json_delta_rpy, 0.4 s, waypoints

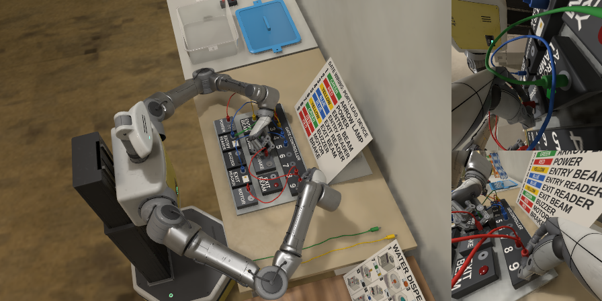R 599 -95 878, -49 38 -79, 65 76 -4, 1, tips 18 38 122, 19 63 123, 7 49 68, -12 47 60. L 510 67 885, 22 -73 -64, 94 33 -5, 1, tips 18 -39 122, 19 -64 123, 7 -49 67, -11 -47 60. Base. Camera 319 -890 2399, 2 56 -83, 97 -22 -13

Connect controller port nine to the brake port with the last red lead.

{"right": {"position": {"x": 0.2, "y": 0.0, "z": -3.3}, "rotation": {"roll": 0.8, "pitch": 0.0, "yaw": 0.0}, "grip": 0.00, "thumb": {"thumb_x": 3.0, "thumb_y": 17.5, "thumb_z": -7.0}, "index": {"index_x": 3.1, "index_y": -15.0, "index_z": -8.0}, "middle": {"middle_x": 0.0, "middle_y": -0.2, "middle_z": -0.2}, "ring": {"ring_x": 0.0, "ring_y": 0.0, "ring_z": 0.1}}, "left": {"position": {"x": 0.2, "y": -0.3, "z": -2.9}, "rotation": {"roll": 0.3, "pitch": -0.8, "yaw": 0.0}, "thumb": {"thumb_x": 2.0, "thumb_y": -13.0, "thumb_z": -5.5}, "index": {"index_x": 2.0, "index_y": 12.5, "index_z": -6.5}, "middle": {"middle_x": 0.0, "middle_y": 0.5, "middle_z": 0.9}, "ring": {"ring_x": 0.0, "ring_y": 0.3, "ring_z": -0.7}}, "base": {"forward": 0.2, "left": -0.1, "turn_left": 0.0}}
